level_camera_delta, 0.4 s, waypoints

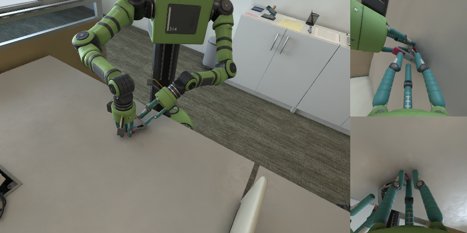R -110 635 548, 2 100 1, -81 2 -59, 21. L -47 588 594, -69 53 -49, -29 42 86, 30. Camera 647, 9 69 72, 99 -13 0

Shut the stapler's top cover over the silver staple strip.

R500501500500500500493 L477515483506500491500
